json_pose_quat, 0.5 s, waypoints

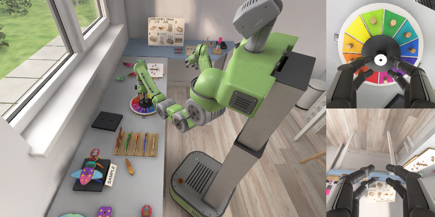R 527 -463 147, 51 -40 -76, 62 79 0, 25, tips 18 -21 146, 18 20 146, -18 20 146, -18 -20 147. L 592 40 55, 0 1 -100, -82 58 0, 36, tips 18 26 146, 18 -25 147, -18 -26 146, -18 25 147. Base. Camera -72 652 840, 44 -56 -70, -78 -63 2
{"right": {"position": [0.527, -0.463, 0.147], "rotation": [0.325, 0.308, 0.887, -0.111], "gripper": 0.025, "thumb": [0.018, -0.021, 0.146], "index": [0.018, 0.020, 0.146], "middle": [-0.018, 0.020, 0.146], "ring": [-0.018, -0.020, 0.147]}, "left": {"position": [0.592, 0.040, 0.055], "rotation": [0.003, -0.459, 0.888, 0.002], "gripper": 0.036, "thumb": [0.018, 0.026, 0.146], "index": [0.018, -0.025, 0.147], "middle": [-0.018, -0.026, 0.146], "ring": [-0.018, 0.025, 0.147]}, "base": [0.000, 0.000, 0.000]}

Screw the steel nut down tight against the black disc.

{"right": {"thumb": [0.019, -0.021, 0.146], "index": [0.018, 0.021, 0.147], "middle": [-0.018, 0.020, 0.147]}, "left": {"position": [0.574, 0.042, 0.055], "rotation": [0.002, -0.846, 0.534, 0.002], "gripper": 0.024, "thumb": [0.018, 0.018, 0.146], "index": [0.018, -0.016, 0.147], "middle": [-0.018, -0.018, 0.146], "ring": [-0.018, 0.016, 0.147]}}
